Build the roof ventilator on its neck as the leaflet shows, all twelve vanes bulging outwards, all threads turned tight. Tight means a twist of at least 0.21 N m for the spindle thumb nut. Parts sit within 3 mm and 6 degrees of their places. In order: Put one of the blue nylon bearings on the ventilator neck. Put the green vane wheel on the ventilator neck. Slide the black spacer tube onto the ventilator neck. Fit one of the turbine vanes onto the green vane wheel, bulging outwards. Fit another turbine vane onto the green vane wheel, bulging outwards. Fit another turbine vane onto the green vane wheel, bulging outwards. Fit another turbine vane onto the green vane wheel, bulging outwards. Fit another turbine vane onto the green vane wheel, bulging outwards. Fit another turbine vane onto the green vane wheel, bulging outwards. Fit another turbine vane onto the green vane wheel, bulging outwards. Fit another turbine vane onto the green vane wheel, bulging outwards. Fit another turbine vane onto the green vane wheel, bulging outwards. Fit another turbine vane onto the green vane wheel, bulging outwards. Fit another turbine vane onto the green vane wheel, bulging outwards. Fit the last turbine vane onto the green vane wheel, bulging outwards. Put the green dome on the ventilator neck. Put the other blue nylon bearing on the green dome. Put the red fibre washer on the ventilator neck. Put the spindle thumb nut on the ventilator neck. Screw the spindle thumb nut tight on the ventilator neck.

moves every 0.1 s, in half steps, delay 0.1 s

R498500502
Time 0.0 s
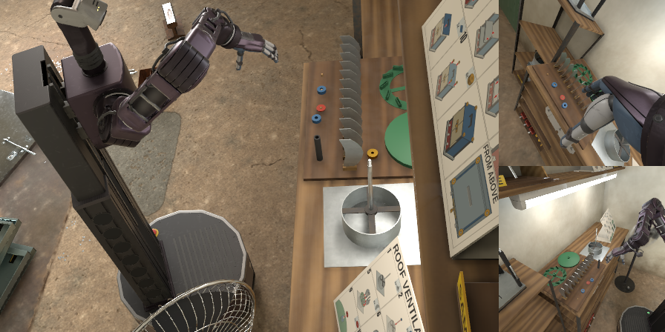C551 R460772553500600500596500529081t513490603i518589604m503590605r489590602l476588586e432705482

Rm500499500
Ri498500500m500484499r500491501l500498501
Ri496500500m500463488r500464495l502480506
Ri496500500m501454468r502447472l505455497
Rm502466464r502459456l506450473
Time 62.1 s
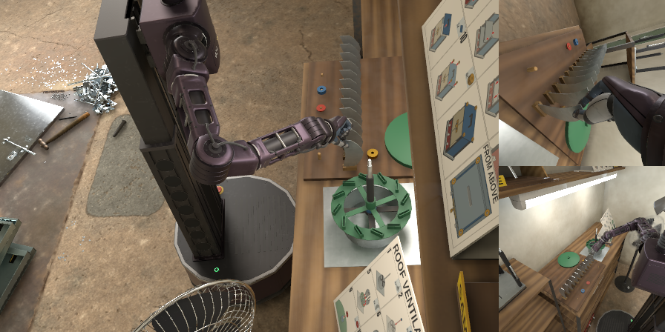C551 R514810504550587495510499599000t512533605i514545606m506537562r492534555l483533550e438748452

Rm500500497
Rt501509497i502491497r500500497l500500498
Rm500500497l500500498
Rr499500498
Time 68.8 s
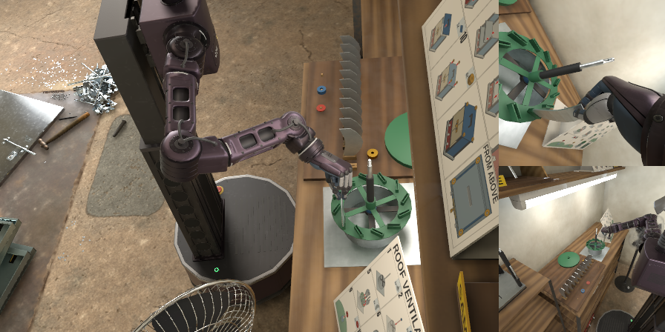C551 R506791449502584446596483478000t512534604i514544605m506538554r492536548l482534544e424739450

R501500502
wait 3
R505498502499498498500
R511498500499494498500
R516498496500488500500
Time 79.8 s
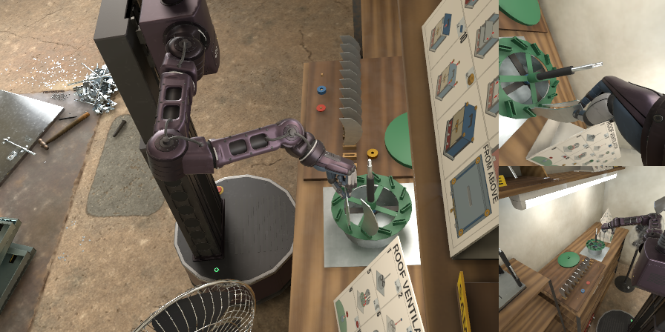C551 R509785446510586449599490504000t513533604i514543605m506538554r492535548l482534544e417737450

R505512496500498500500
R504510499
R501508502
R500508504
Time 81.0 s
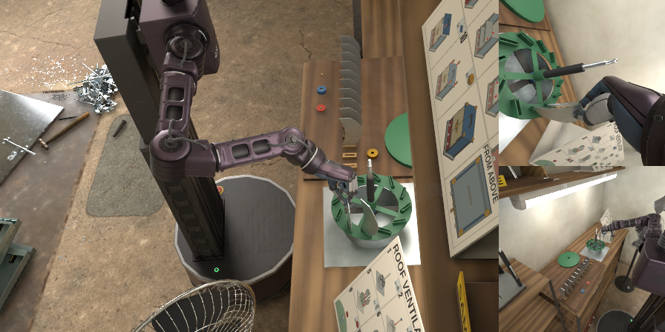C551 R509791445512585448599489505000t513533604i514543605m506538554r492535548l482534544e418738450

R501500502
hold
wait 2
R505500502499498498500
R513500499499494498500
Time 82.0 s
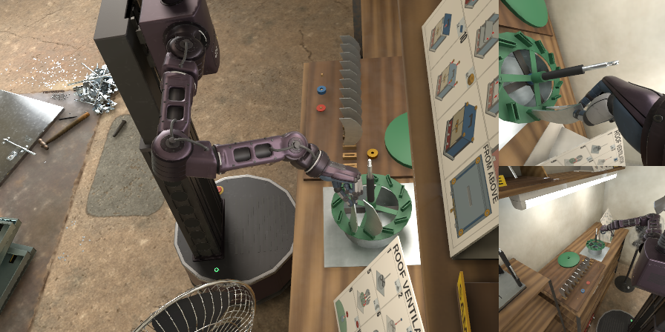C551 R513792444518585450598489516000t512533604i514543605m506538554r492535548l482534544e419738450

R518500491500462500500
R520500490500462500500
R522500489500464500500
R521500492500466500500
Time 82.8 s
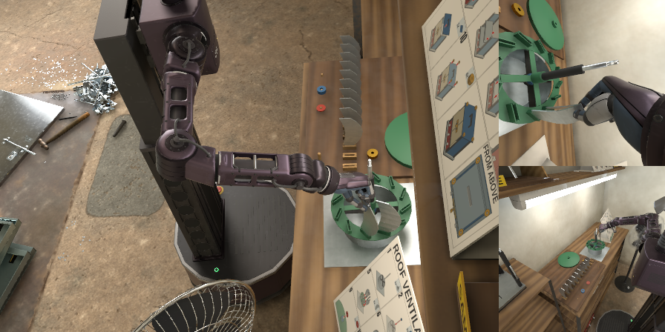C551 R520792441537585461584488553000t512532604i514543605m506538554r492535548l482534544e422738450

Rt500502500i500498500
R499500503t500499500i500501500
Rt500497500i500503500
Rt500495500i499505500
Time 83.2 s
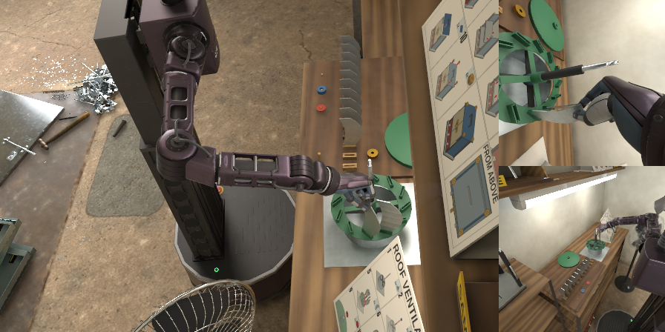C551 R520792441537585462583488555000t512531604i514544605m506538554r492535548l482534544e422738450

Rt501492500i499510500m500499503r500499502l500499503
Rt501496500i499508500m500499504r500499505
Rm500501504
Rm499501503r500499503l500500501
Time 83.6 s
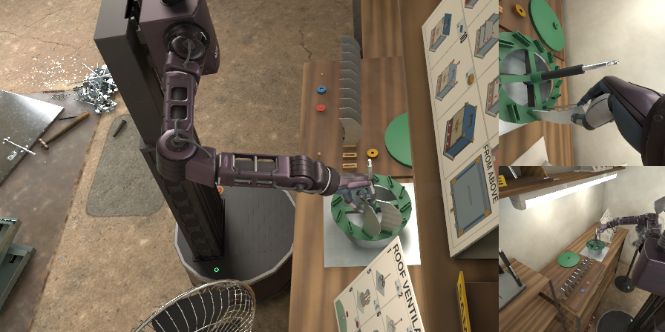C551 R520792440537585462583488555007t513525604i513553605m506537558r492534551l482533546e422738450

Rr500499502l500500501
Rm500500502r500500502l500500501
Rr500500502l501499503
R501496504
R500482504m500499501l500500501
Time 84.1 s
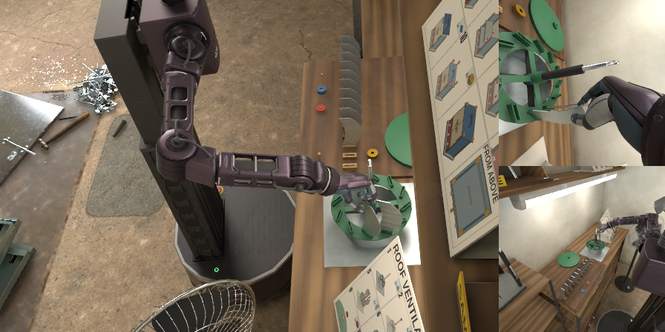C551 R520792440537585462583488555008t513525604i513554605m505537561r492533555l482533549e422738450

R498466507500498500500t500499500i500501500
R491454521498490501500
R482454541498480501500m500500501l500500501
R472454573497468503500e470492501
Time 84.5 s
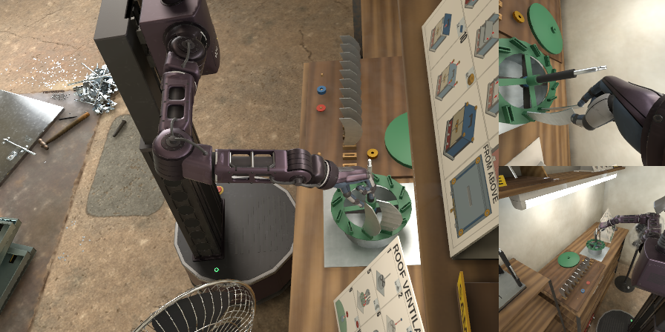C551 R519785442539584463581489558009t513525604i513555605m505537562r492533555l482533549e420737450

R468458596497460503500e470498501
R476468606497460503500
R485482600497466503500
R494494584499474503500
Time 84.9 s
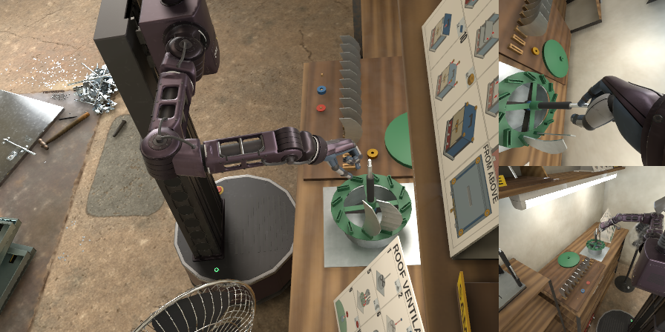C551 R514778460545584471565491576009t513524604i513555605m506537563r492533555l482533550e415736450

R497502570499480503500
R499508575499480503500
R499514591499476503500
R500524611497470503500
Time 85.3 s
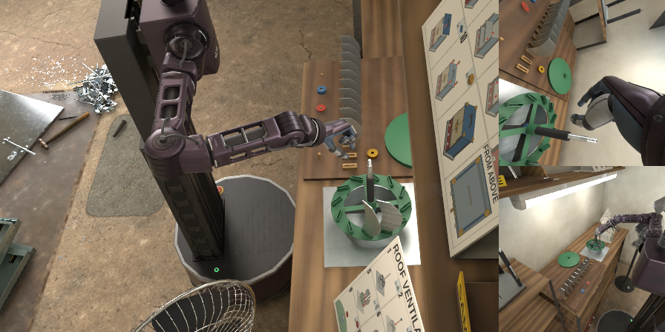C551 R513779474547585476554493584009t513524604i513555605m506537563r492533555l482533550e417736450

R503536623497466503500
R505548629497466503500
R506554626497466503500
R505558624495466504500
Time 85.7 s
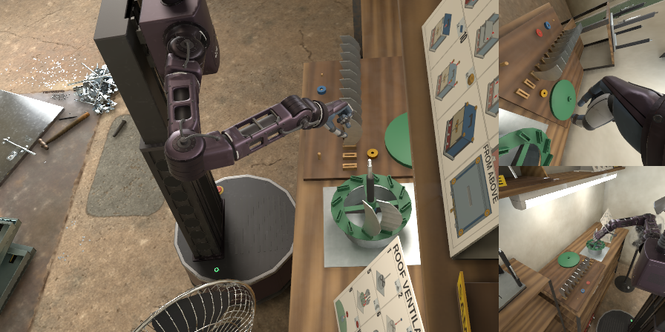C551 R514786497550585485534496594009t513524604i513555605m506537563r492533555l482533550e427739450

R505558618495468504500
R504554604497472503500
R503550585499478503500
R501538553499486503500
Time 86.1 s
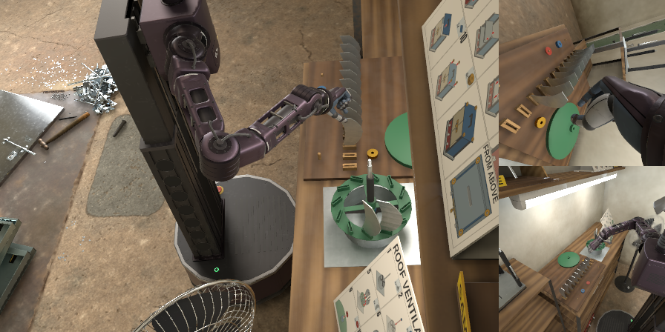C551 R515797519550586493515500599009t513524604i513555605m506537563r492533555l482533550e443747453

R499528526
R497516510500498500500
R498510505
hold
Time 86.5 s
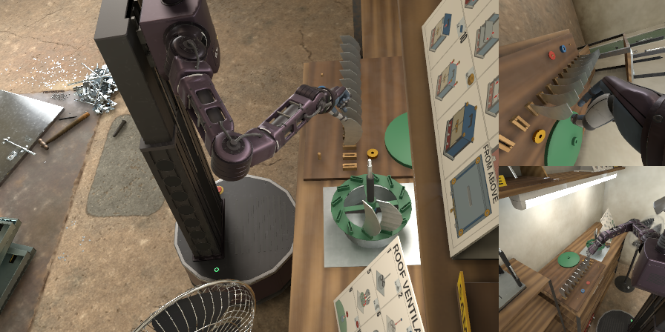C551 R515802524550587495510500599009t513524604i513555605m506537563r492533555l482533550e448751456

hold
hold
R502512499e503498501
R502526499t500504500i500495500e505500502
R502536499
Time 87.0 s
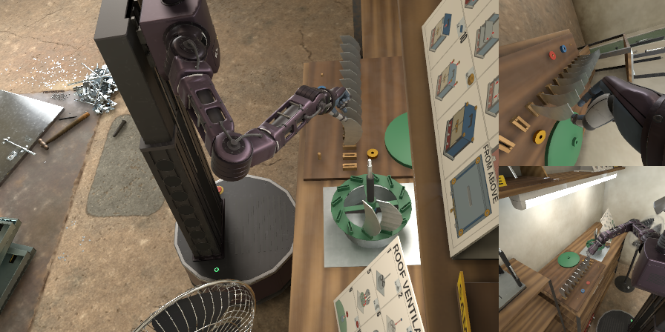C551 R515803524550587495510500599009t513524604i513555605m506537563r492533555l482533550e449751456

R501534502t500504500i501495500
R499522503t500503500i501495500
Rt500503500i501495500
Rt499503500i500495500
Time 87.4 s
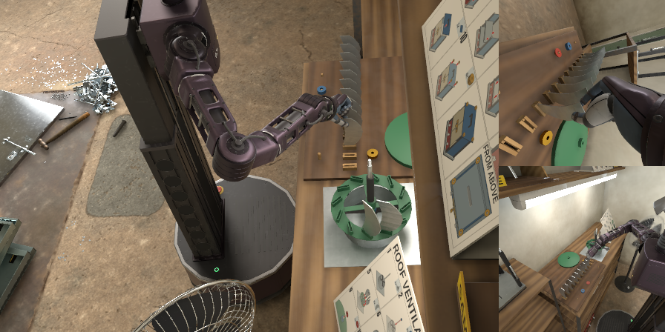C551 R516810523550587495510500599002t513529604i514549606m506537563r492533555l482533550e450753457

Rt499503500i500495499
Rt500504500
Rt500502500i500498500
Rt501503499i501496499m500500499l501500499
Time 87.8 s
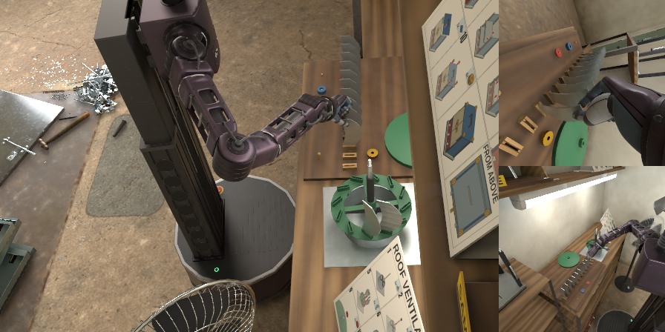C551 R516810523550587495510500599000t512532604i514544605m506537563r492533555l482533550e450753456

Rt501506498i502492497m500500497r500500498l501500498
hold
Rt501508497i501492497m500500497r500500497l500500498
Ri500493498m500500497l500500498
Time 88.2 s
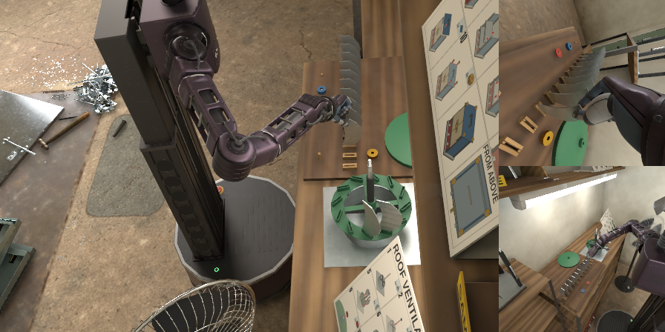C551 R516810523550587495510500599000t513532604i515543605m506537560r492533553l482533549e450753456

Rr500500498
Rt500507498i501492497m500500497r500500498l500500498
R499490503
R499472503
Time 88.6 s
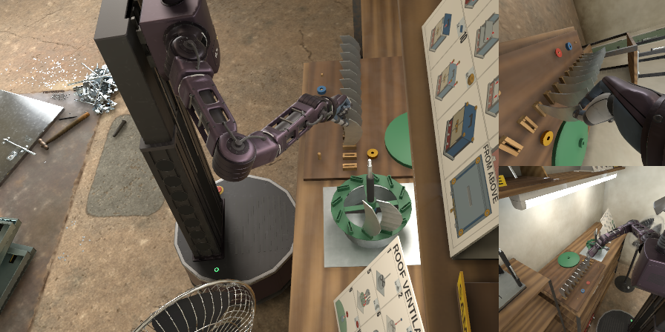C551 R516810523550587495510500599000t513532604i514542605m506537556r492533551l482533546e450753456

R496454491500506500500m500501498r500501499l500501499
R489446472500516500500
R482438447502530499500
R472430421502544499500t502508498r499501499l500501499
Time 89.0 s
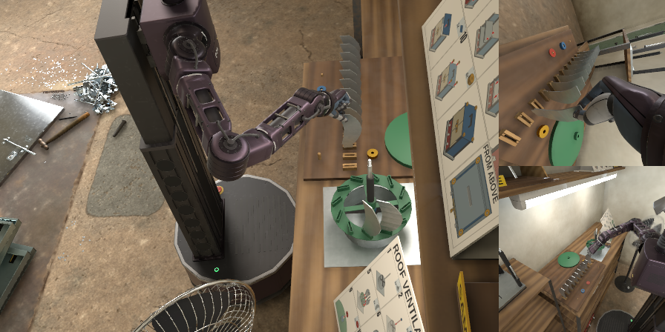C551 R514801520549587492517500599000t512532604i514543605m506538554r492534550l482534545e447750455

R466426402502554499500
R461432388501558497500
R461442382503558497500
R461452376503558497500
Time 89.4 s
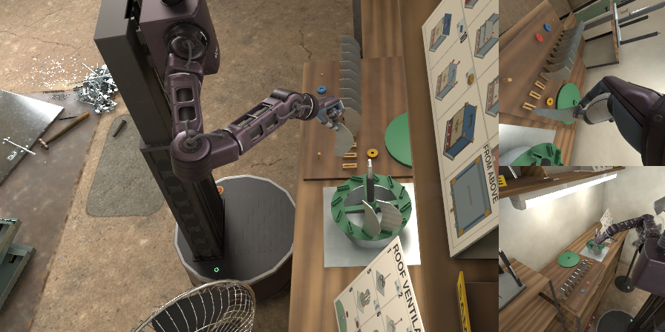C551 R508788500545587477550498587000t512533605i514543605m506538554r491535549l482535544e429741450

R463460381501554497500
R466470395500548496500e419472512
R474476409499540496500e433484511
R477480419500536496500
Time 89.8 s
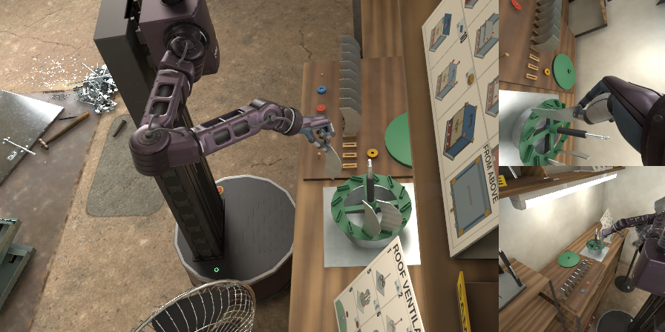C551 R501781477537586464576494565000t512533605i514543605m506538554r491535549l482535544e410733451

R478482414499538498500
R476482400501546497500
R483484384500552496500
R497490381500556496500e492510501
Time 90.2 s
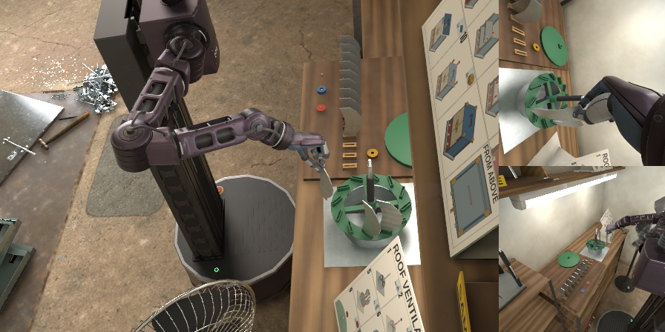C551 R496777459527586456590492542000t512533605i514543605m506538554r491535549l482535544e400730453

R519506398499552496500
R547526428499542498500
R565538464499532498500
R568538497499524498500
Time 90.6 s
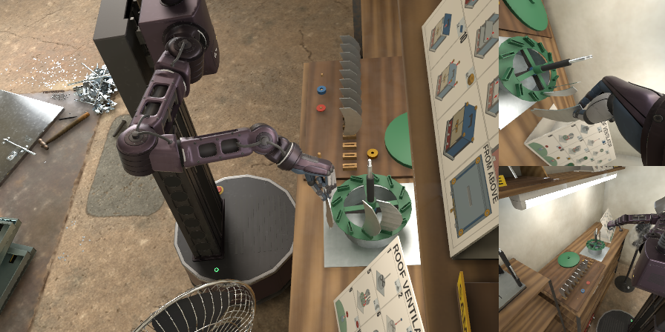C551 R500780440515585450599490512000t512533605i514543605m506538554r491535549l482535544e403733452

R554530522499514498500
R535518536
R517508534498502501500
R508502525
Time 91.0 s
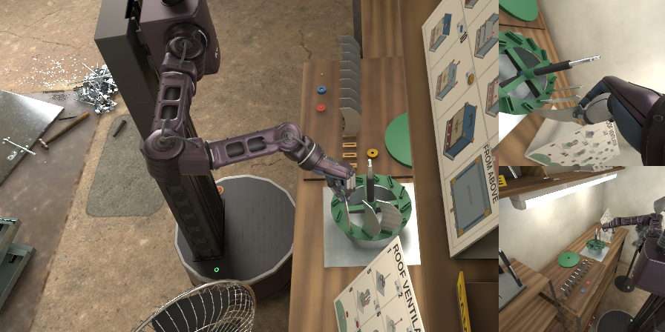C551 R509785444511585449599489503000t512533605i514543605m506538554r491535549l482535544e416737450

hold
hold
hold
hold
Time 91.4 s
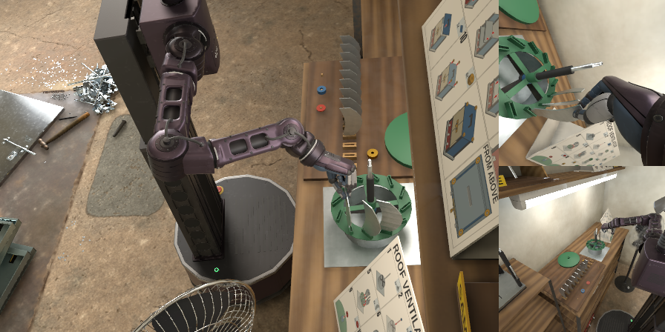C551 R509785445510585449599490503000t512533605i514543605m506538554r491535549l482535544e418737450

hold
hold
R504506500
R507510497
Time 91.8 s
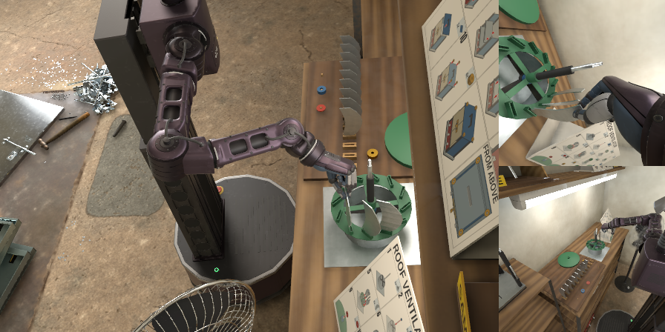C551 R509785445510585449599490503000t512533605i514543605m506538554r491535549l482535544e418737450

R507512497
R503508501
R499508503t502508497i501494498r500501499
R499508503
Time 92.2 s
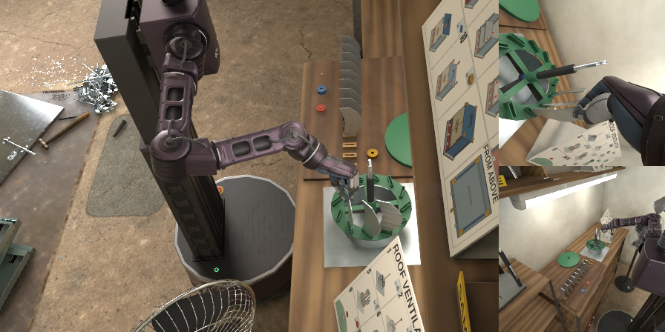C551 R510787445510585449599490503000t512533605i514543605m506538554r491535549l482535544e419738450

R501510502
R501512502
R501512502502500499500
R501512502
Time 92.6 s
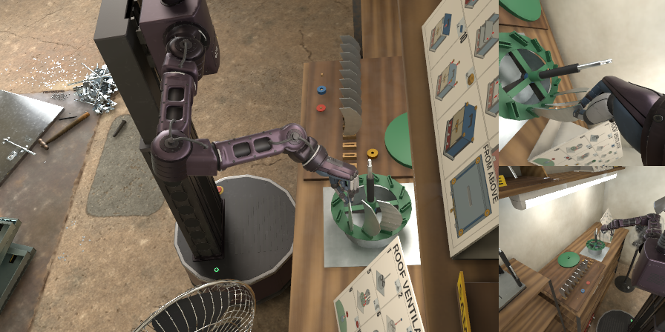C551 R510790445510585449599490503000t513533604i514544606m506538554r491536548l482535544e419738450

R501510502
R499508503
R498504501
hold
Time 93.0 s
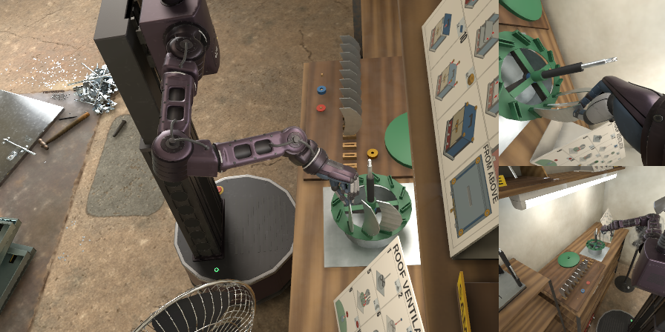C551 R510791445511586449599489503000t513533604i514544606m506538554r491536548l482535544e419738450

hold
hold
R505500502500498500500
R511500502500494500500
R517500500500488500500
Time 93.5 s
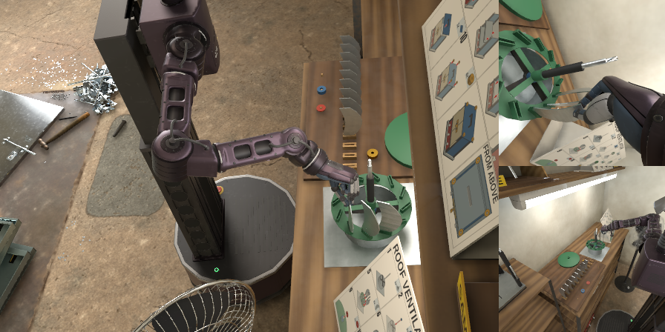C551 R511792444511586449599489503000t513533604i514544606m506538554r491536548l482535544e419738450

R518500495500480500500i501492497
R517500494500472500500
R516500492500466500500
R518500491502464499500
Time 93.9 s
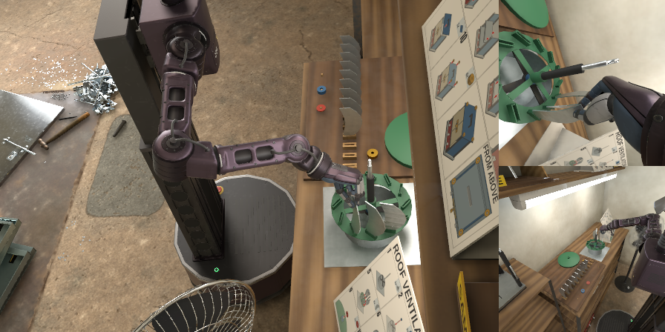C551 R514792443518586452598490517000t512533604i514543605m506538554r491536548l482535544e420738450

R520500490502464499500
R521500492500466500500
R521500494500468500500
R516500496500474500500
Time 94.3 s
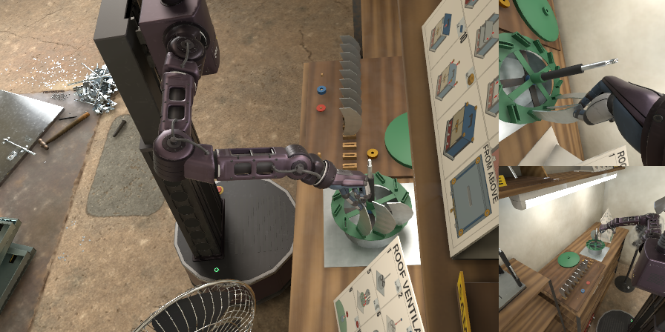C551 R518792441528586458591489539000t512533604i514543605m506538554r491536548l482535544e420738450

R512500498499480498500
R506500500497488499500
Rt502506498i501495498
R499500503500498500500t500502499i500498499
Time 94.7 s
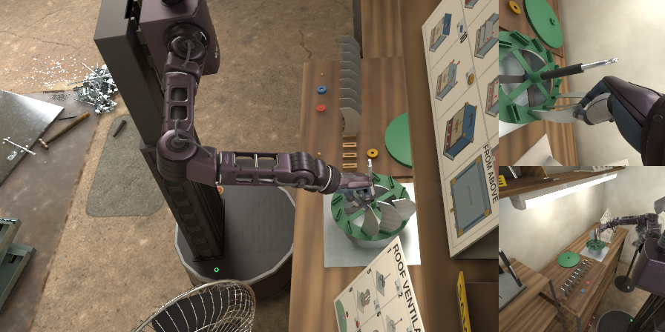C551 R520792440534586461586489550000t512533604i514543605m506538554r491536548l482535544e422738450

Rt500499500i500501500
Rt500497500i500503500
Rt500495500i499505500
R501498504t501491500i499509500m500498503r500498502l500499502
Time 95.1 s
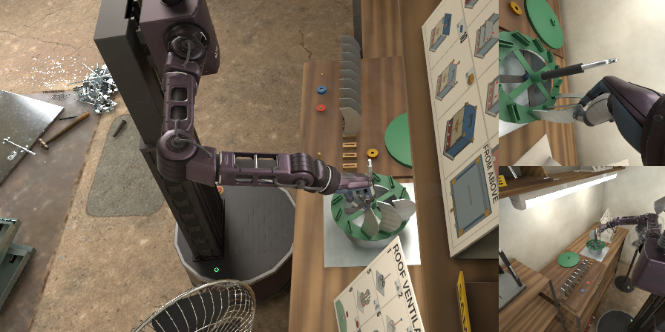C551 R520792440534586461586489550000t512531604i514545605m506538554r491536548l482535544e422738450

Rt501495500m500499503r500498503l500499503
Rm500498504r500499505l500500503
Rm500499503r500500504l500500502
Rm500499503r500500503
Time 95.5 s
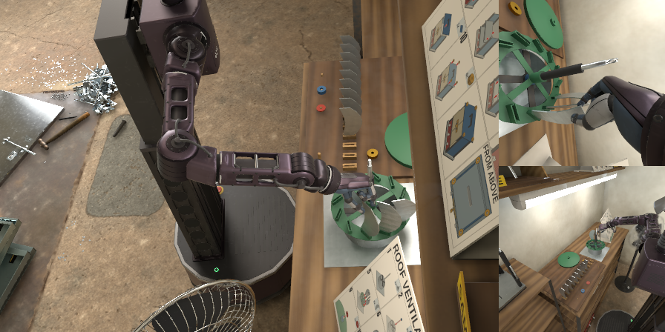C551 R520792440534586461586489550007t513525604i513553605m506536558r491534552l481534547e422738450

Rl500500501
Rm500500502r500500502
R500496504l501500501
R500482504
R497464508500498500500t500499500i500501500m500501501
R488454524498488501500l500499501
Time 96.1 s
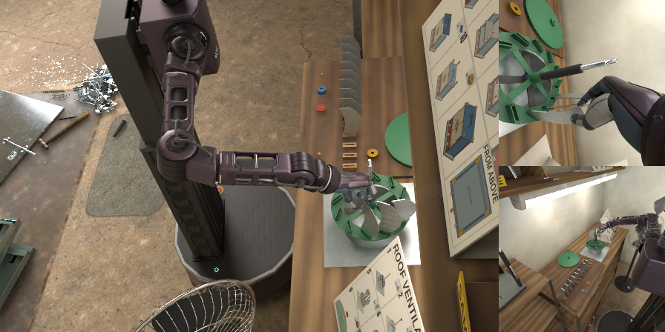C551 R520791440534586461586489550007t513525604i513554605m506535561r492534556l482534549e422738450

R478454547499478503500
R472454582497464503500
R469460608497454503500
R476470621496452501500e485502499
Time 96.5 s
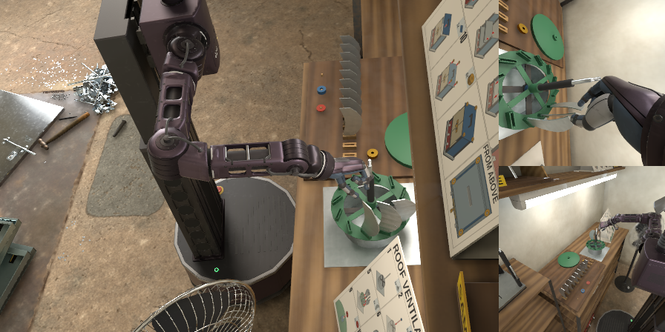C551 R517782448537586465579490561009t513524604i513555605m506536562r492534556l482533550e418736450

R486484615498458501500
R495494598499466503500
R499502582501472502500
R501506585501474502500
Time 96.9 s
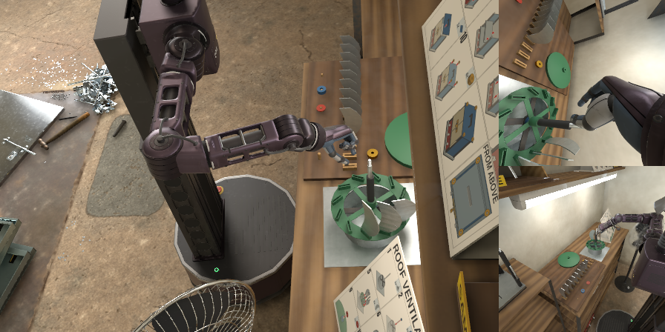C551 R513778469545585475559493580009t513524604i513555605m506536562r492534556l482533550e417736450

R501512598499472503500
R503522619497468503500
R506534633496466501500
R506544637496468501500
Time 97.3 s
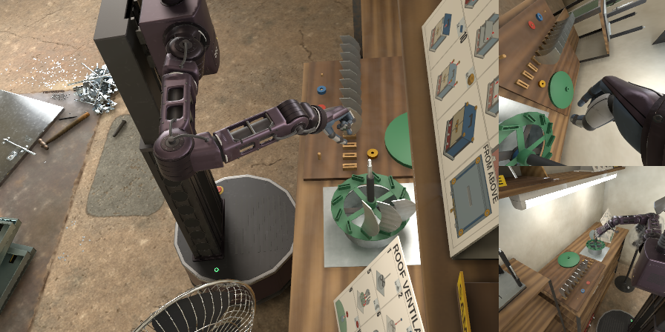C551 R513780488548586483543494590009t513524604i513555605m506536562r492534556l482533550e423738450

R507552635496470501500
R506558633497472503500
R507562630497472503500e600542530
R506558616496476501500e590538534
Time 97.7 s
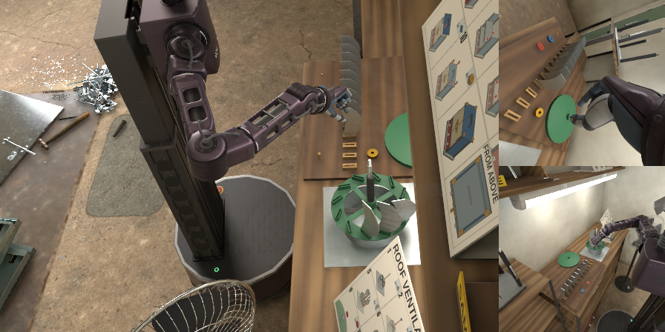C551 R515790513550586490524497597009t513524604i513555605m506536562r492534556l482533550e440745452

R504550595496482501500
R500540562498488501500
R500530532
R498518511
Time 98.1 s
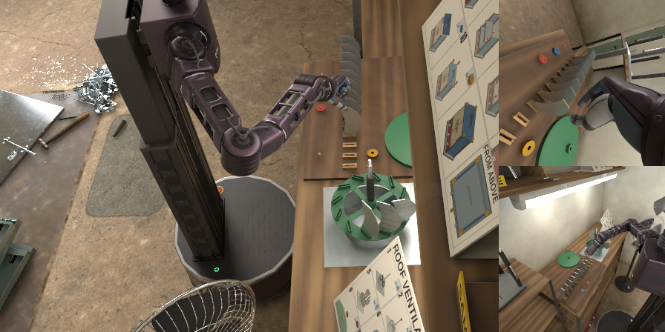C551 R516800532549587495511500599009t513524604i513555605m506536562r492534556l482533550e455752459

R500510504
hold
hold
R499498503
